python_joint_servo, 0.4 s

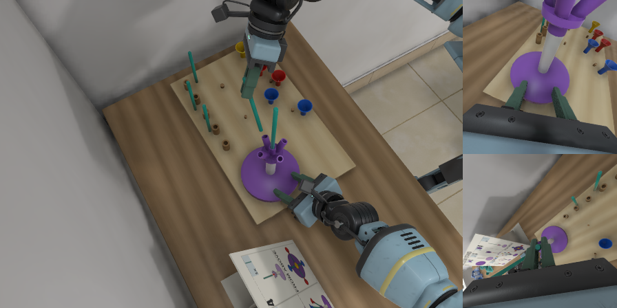R joints 143 55 -91 87 -74 76 -128, 605 -299 284, 41 34 -84, -20 -87 -45, 7. L joints 127 6 -117 87 67 -16 39, 560 -156 49, 33 -71 -62, -91 -41 0, 50. Torso joints 378. Base. Camera 738 106 973, -8 -38 -92, -94 33 -6
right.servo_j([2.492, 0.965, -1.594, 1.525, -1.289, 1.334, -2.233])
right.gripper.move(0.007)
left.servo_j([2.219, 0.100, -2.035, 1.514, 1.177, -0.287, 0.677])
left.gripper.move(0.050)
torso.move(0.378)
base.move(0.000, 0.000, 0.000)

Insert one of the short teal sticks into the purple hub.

right.servo_j([2.481, 0.968, -1.587, 1.526, -1.274, 1.326, -2.238])
right.gripper.move(0.000)
left.servo_j([2.213, 0.076, -2.063, 1.490, 1.214, -0.286, 0.655])
